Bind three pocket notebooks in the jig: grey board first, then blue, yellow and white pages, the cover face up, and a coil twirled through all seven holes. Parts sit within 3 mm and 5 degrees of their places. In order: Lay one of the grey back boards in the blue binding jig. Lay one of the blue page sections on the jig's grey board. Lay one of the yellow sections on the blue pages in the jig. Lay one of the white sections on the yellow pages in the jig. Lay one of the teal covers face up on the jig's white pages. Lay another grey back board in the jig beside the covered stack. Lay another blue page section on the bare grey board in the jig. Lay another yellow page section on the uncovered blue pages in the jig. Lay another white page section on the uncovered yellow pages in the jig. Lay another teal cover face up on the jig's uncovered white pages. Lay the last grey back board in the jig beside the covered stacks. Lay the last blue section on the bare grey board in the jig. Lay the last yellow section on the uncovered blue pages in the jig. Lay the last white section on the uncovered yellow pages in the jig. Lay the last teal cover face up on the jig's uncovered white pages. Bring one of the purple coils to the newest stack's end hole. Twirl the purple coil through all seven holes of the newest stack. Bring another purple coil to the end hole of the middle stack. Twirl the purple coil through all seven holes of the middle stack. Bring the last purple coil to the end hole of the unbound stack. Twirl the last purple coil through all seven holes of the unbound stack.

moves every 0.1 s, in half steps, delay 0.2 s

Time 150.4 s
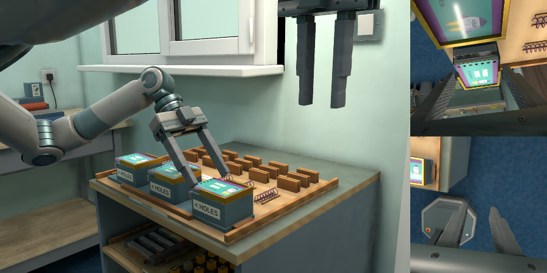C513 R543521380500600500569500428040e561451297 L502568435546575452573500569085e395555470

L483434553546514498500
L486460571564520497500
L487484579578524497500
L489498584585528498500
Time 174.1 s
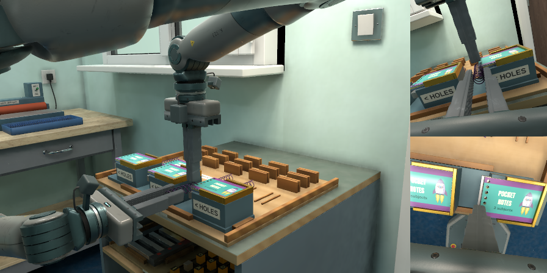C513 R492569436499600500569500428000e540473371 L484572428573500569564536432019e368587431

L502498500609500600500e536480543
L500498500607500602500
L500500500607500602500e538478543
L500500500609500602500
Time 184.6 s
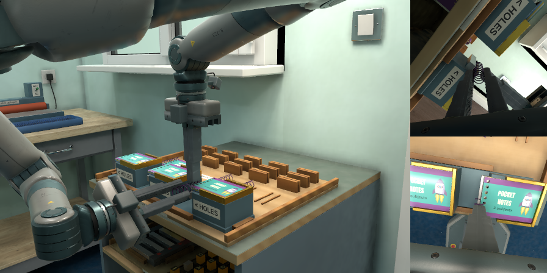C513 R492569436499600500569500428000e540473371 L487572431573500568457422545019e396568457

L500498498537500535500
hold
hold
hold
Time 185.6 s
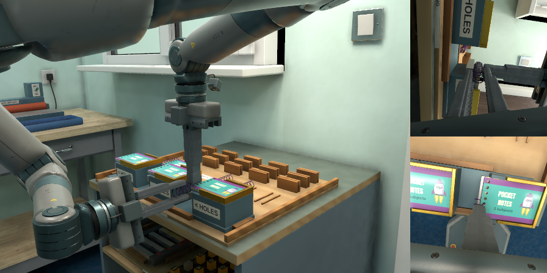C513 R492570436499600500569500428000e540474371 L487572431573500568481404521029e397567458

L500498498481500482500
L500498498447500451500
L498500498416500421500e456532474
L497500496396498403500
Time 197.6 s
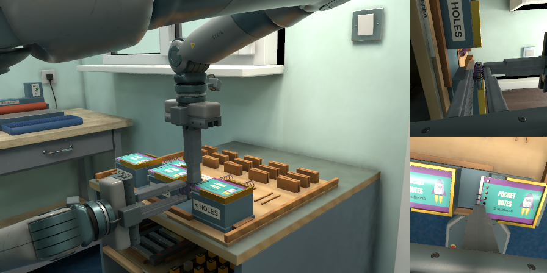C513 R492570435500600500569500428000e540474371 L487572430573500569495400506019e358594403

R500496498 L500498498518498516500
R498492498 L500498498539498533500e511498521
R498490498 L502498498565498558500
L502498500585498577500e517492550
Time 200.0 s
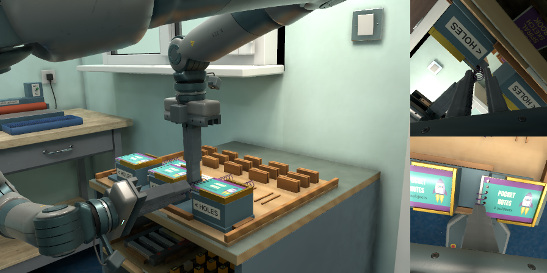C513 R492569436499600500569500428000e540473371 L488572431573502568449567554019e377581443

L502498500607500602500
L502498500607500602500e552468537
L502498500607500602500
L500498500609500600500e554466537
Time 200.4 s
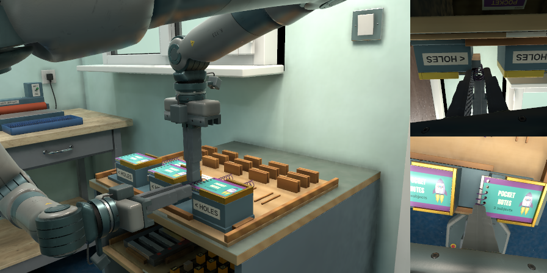C513 R492569436499600500569500428000e540473371 L488572432572502569431492572019e385577449

L500498500609500600500
L500498500604500597500e555464535
L502498500586500581500
L502498498563500560500
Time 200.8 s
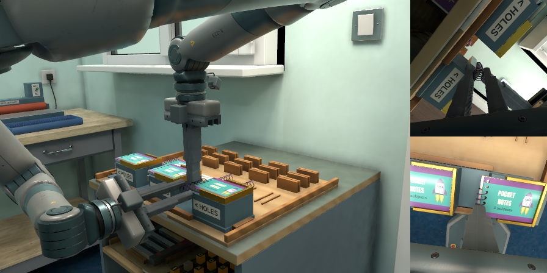C513 R492569436499600500569500428000e540473371 L488572432571501570456422545019e393572454

L500498498537500535500
hold
hold
hold
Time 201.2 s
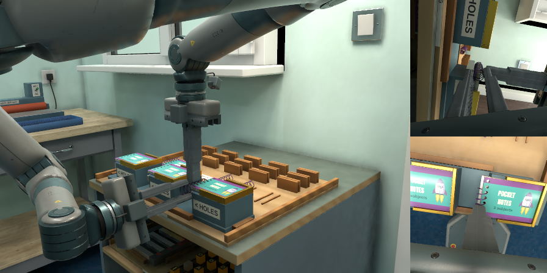C513 R492569436499600500569500428000e540473371 L489572432571500570480404521019e398569457

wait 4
R501498496
hold
hold
hold
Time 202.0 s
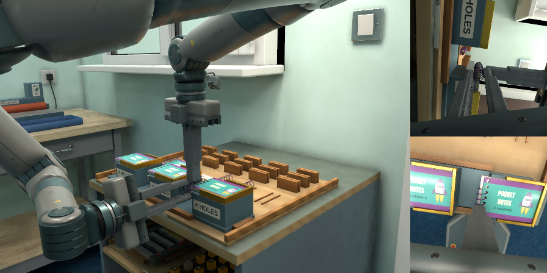C513 R492569435499600500569500428000e540473371 L489572432571500570480404520019e398569457

hold
R500498498500500500540 L500498498500500500516
hold
hold
hold
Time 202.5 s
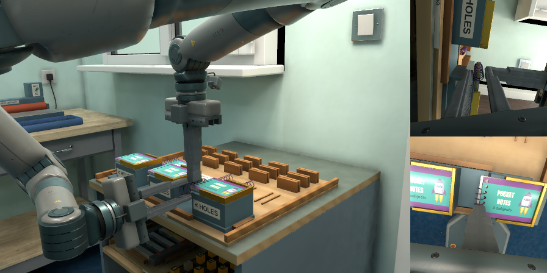C513 R493569435499600500569500428012e540473371 L489572432571500570480404520035e398569457

hold
hold
R500498500 L497498496484502484500
R505496503 L497498492451504454500e472514490
R507494507 L495498491421504424500e455524482
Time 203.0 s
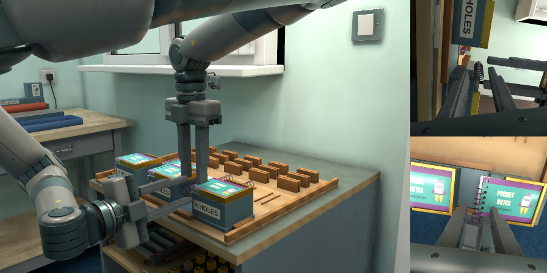C513 R493569435499600500569500428040e540473371 L489572432571500570479405522035e397569457

R509492509500500498500 L494498489402502407500e449532471
R507494507 L492496489395500399500e449536465
L490496489391500398500e448536463
L491496493391500396500e450534462
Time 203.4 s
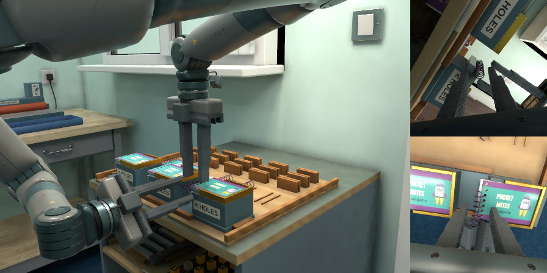C513 R494568437500600500569500428040e540473371 L488572431572500569444443560035e390573453

L494494497391500396500e453530464
L496494499391500396500
L496496501391500396500e459524465
L496496501389500396500
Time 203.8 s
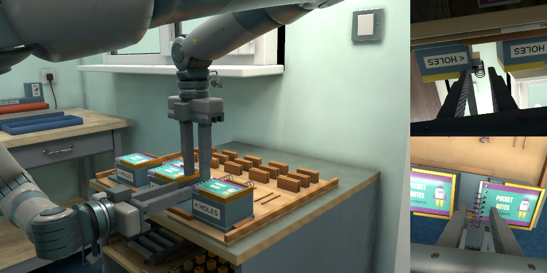C513 R494568437500600499569499428040e540473371 L487571430573500569433522571035e382579446

L496498501389500396500e463520465
L496498501389500398500
L496500501391498398500e463520463
L496502501391498398500
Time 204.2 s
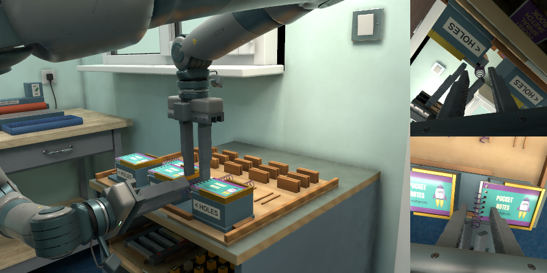C513 R494568437500600500569500428040e540473371 L486571431573500569467587535035e375582440

L496504501391498396500e466518460
L496506501389500396500
L496504501389500396500e468516460
L498506498389500396500
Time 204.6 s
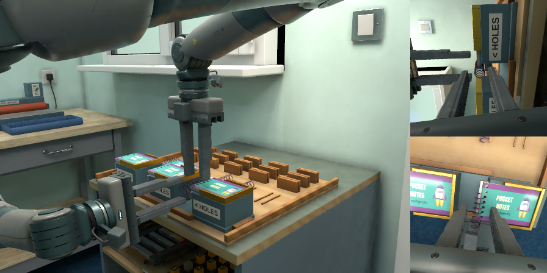C513 R494568437500600500569500428040e540473371 L486572431572500569522595477035e370586433

L500506498389500396500e474518455
L501508496391500398500
L503506494391500398500e479516452
L503506494391500398500
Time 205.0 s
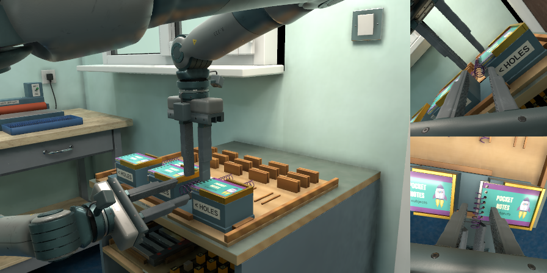C513 R494568437500600499569499428040e540473371 L486573431573500569563539433035e365589426

L505504491389500396500e485514448
L503502492407500414500e490512457
L501500494440500444500
R500498498
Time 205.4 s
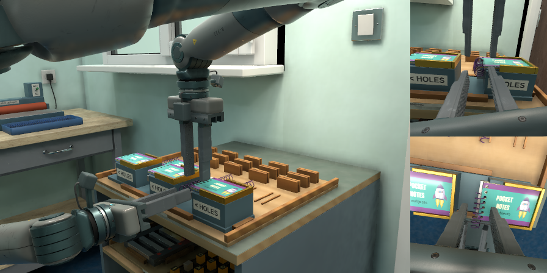C513 R494568437500600500569500428040e540473371 L487574430573500569563461433035e362591417

hold
hold
hold
L500498498500500500477
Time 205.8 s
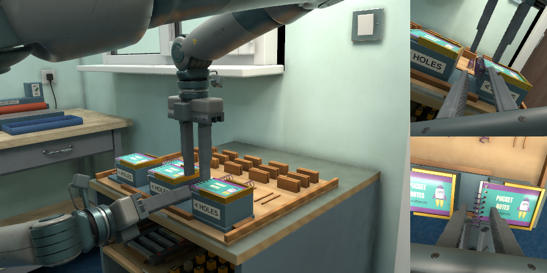C513 R494568437500600499569499428040e540473371 L487574430573500569557445439035e361592416

hold
hold
hold
L500498498503500504500
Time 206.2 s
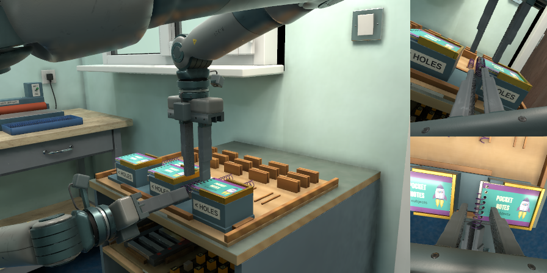C513 R494568437500600500569499428040e540473371 L487574430573500569557445439012e361592416

L500498498519500518500
L498498500541500537500
L497496505569500563500e513490539
L495494507592500584500
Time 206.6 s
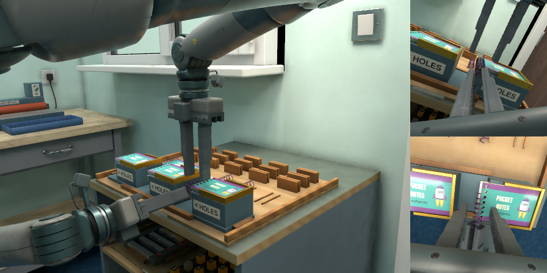C513 R494568437500600500569500428040e540473371 L487574430573500569561455435012e362591417

L495492507607500598500e523482561
L495492507611500604500e525480561
L497490505614500605500e529478561
L499488504614500607500e530478556
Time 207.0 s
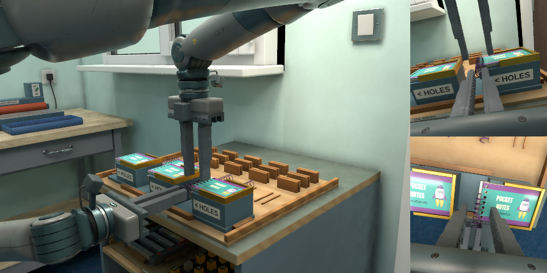C513 R494568437500600499569499428040e540473371 L486573431573500569564536432012e364589425

L500488502616500607500e533478552
L500488500616500607500e537480549
L502488498616500605500e539480549
L504488497614500605500e543478547
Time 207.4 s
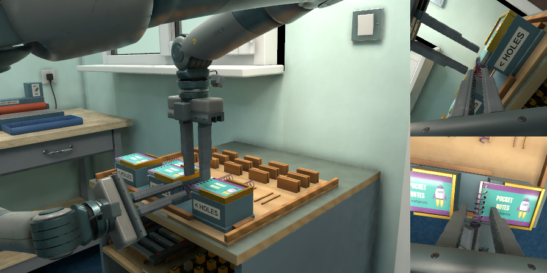C513 R494568437500600500569499428040e540473371 L486572432573500569530590469012e369586434

L505488495614500605500e546476544
L507490493614500607500e548476542
L509492491616500607500e550476541
L509494491616500607500e552476539
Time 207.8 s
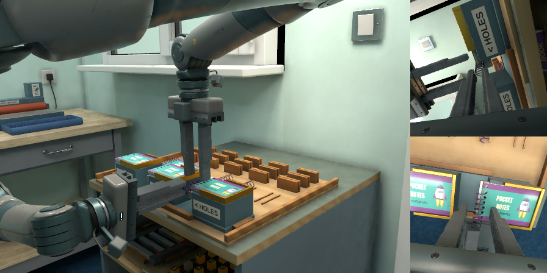C513 R494568437500600499569499428040e540473371 L487570432573500569472592529012e375582441

L509498493616500607500e552474539
L509500493614500607500e554472537
L509502493614500607500e554470537
L507504493614500607500e554468537
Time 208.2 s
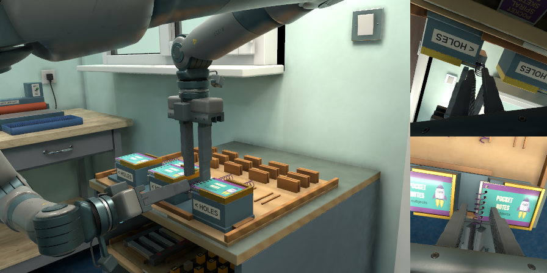C513 R494568437500600499569499428040e540473371 L488570431573500569434528570012e384578447

L507506493614502607500e554466537
L505508495616502607500e555464535
L504508497616502605500e555462535
L502508500609500600500e553462531
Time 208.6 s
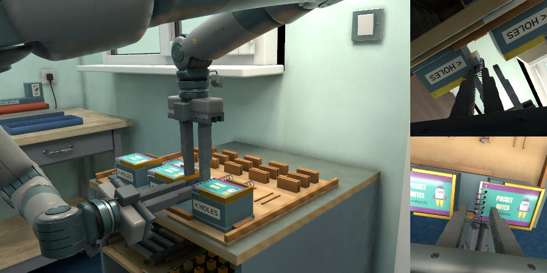C513 R494568437500600499569499428040e540473371 L489571430573500569442446561012e392573452

L500504500579500574500e540472523
hold
L500500498519500518500
hold
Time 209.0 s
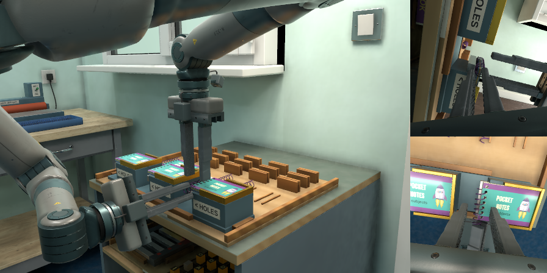C513 R494568437500600499569499428040e540473371 L490572430573500569477406524012e399568457

hold
hold
L500498498500500500523
hold
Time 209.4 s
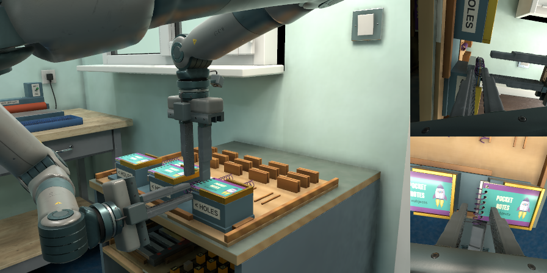C513 R494568437500600500569499428040e540473371 L490572430573500569480404521012e399568457

hold
hold
L500496498481500482500
R498498498502502500500 L500494498447500451500
L498490498414500421500e459528477
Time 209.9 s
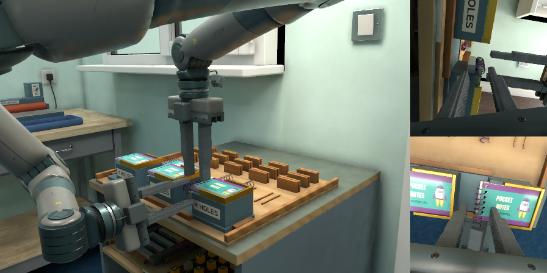C513 R494568437500600500569500428040e540473371 L490572430573500569480405522035e399568457

L496488499396500403500e452532472
L494488501389500396500e449530471
L494490503386498395500e447532469
L495490505386498395500e445530467
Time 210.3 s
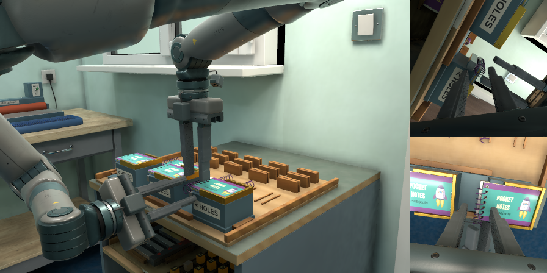C513 R494568437500600500568500427040e540473371 L490571430573500569446438558035e392573453

R499498496 L493492505386500395500e447528467
L491494505386500393500e445526467
L491498507386500393500e447526467
L491500507386498393500e451524464
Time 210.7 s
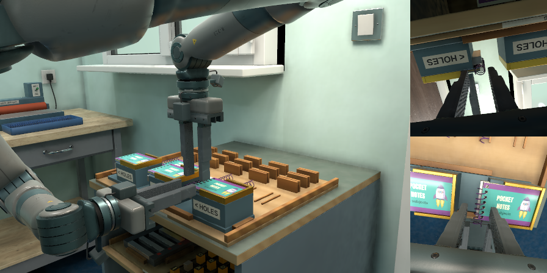C513 R494568437500600500568500427040e540473371 L489570431573501569433519571035e383578447

R500498498 L491502505386498393500e452524462
L493504505386498393500e456522460
L494506503386500393500e456522458
L496508503386500395500
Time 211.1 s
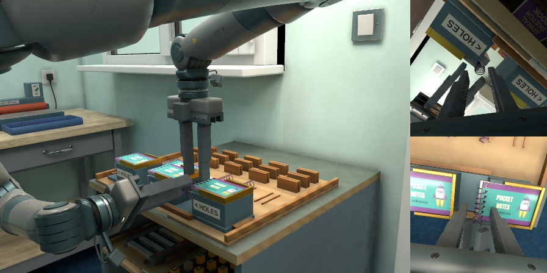C513 R494568437500600500568500427040e540473371 L487570432573500569466587535035e375582441

R500498498 L496508501386500395500e463522455
L498510498386500395500e469522452
L499510496386498393500e473520451
L501510496386498393500e474520447
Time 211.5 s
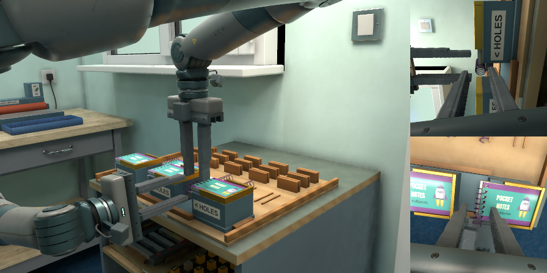C513 R494568437500600500568500427040e540473371 L487572433573500569524594475035e369586433

L503508494386500393500e478520444
L505506491386500393500e480520442
L505504491384500393500e482520442
L507500491384500393500e486518439
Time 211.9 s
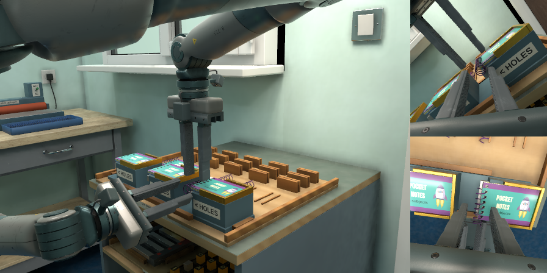C513 R494568437500600500568500427040e540473371 L487574433572500569565535432035e365589424

L507500489386500395500e488518439
L507498489386500395500e489516437
L507496489386500395500e491514437
L505492491386500393500e491512437
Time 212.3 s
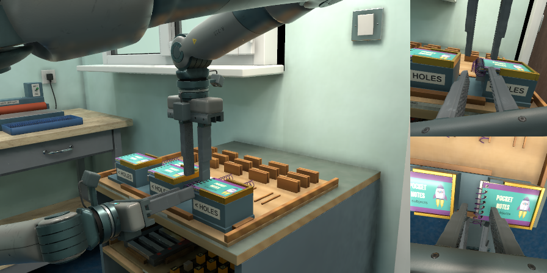C513 R494568437500600500568500427040e540473371 L488574431572500569560451437035e363592414

L505490493386500393500e491512435
L501492494405500410500e493510447
L501494496437500442500
hold
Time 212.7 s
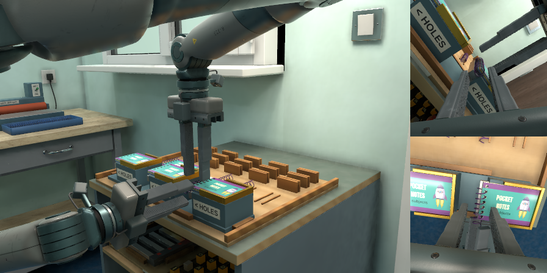C513 R494568437500600500568500427040e540473371 L490573430573500569514402486035e361594404

hold
hold
hold
L498498498500500500480
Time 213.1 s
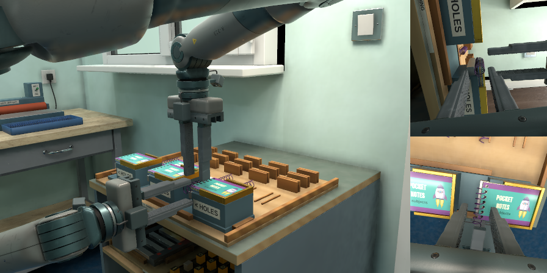C513 R494568437500600500568500427040e540473371 L490573430573501569496400505035e361595402

hold
hold
hold
L500498498505500503500
